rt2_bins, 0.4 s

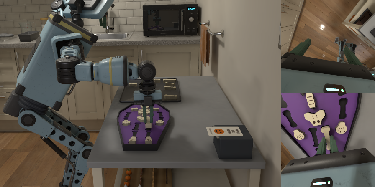R 306 -698 47, 0 0 -100, 95 -31 0, 13. L 376 441 321, 0 0 -100, 0 -100 0, 110. Base. Camera -89 -1840 555, 29 91 -31, 95 -31 -3

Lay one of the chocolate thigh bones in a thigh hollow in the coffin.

0 128 128 118 128 128 128 234 128 128 128 128 128 128 0 128 128 128
